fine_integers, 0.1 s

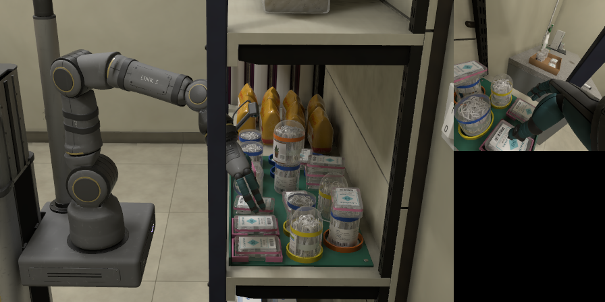R 438 -241 99, 46 4 -89, 6 -100 -1, 69, tips 13 -2 105, 18 80 105, 4 80 105. Base. Camera 399 -1247 631, -2 92 -40, 100 2 0
43802,-24108,9887,-30255,-894,-7359,6929,1303,-199,10454,1804,8003,10533,365,7978,10547,0,0,0

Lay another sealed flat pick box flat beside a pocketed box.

43549,-19232,12632,-29172,-1370,-10156,6935,1311,-262,10455,1797,8048,10524,370,8001,10547,4,-5,-1
